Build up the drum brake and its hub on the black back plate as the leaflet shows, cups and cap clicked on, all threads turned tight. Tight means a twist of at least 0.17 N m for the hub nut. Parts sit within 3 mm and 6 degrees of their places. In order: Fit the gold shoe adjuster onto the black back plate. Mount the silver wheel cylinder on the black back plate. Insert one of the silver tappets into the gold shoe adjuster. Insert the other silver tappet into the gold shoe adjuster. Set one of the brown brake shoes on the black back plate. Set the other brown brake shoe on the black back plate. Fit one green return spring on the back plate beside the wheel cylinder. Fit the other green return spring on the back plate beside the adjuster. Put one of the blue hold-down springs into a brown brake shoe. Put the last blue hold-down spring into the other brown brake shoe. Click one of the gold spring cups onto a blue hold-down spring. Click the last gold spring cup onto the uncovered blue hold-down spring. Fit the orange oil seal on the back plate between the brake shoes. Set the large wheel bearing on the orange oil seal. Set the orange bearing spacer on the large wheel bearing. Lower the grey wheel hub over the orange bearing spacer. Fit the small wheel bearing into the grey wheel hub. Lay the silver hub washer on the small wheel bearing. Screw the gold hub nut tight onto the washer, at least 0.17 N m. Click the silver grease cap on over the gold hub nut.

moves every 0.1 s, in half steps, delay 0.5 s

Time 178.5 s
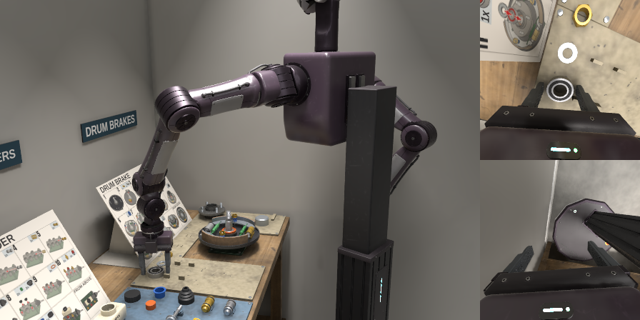C514 R612697625501600501503501400110e646566591 L432660545500600500600500501064e461530511

hold
hold
hold
hold
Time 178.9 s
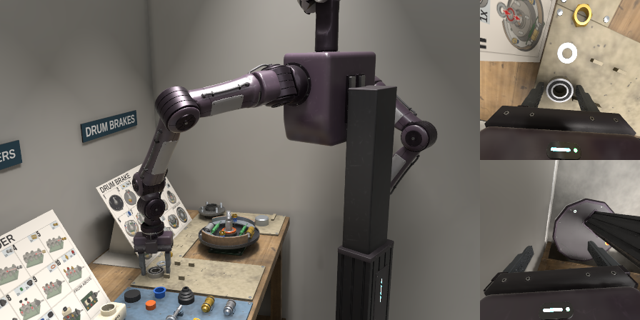C514 R612697625501600501503501400110e646566591 L432661545500600500600500501064e461530511

hold
L503476501
L503452501
L510428508498502501500
L525414518500504500500
L544418537500508500500
L559432551500510500500
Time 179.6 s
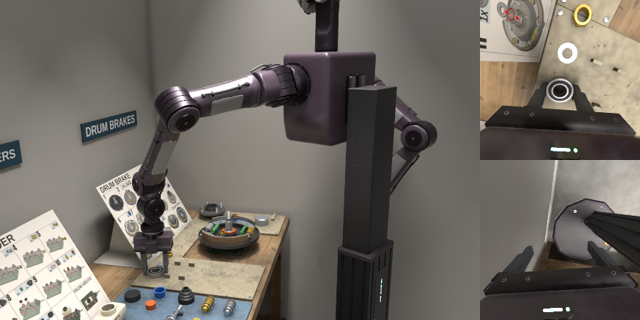C514 R612697625501600501503501400110e646566591 L432661545500600500600500501051e461530511

L566446562500508500500
L571458567499508498500
L574466567499508498500
L575470569500508500500
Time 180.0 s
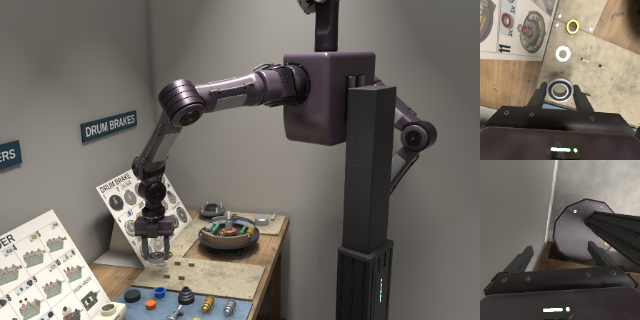C514 R612697625501600501503501400110e646566591 L434646547500600500600500499051e466525503

L577472568500508500500e470502539
L579476567500508500500e465500550
L578480570500508500500e460502565
L581482570499510498500
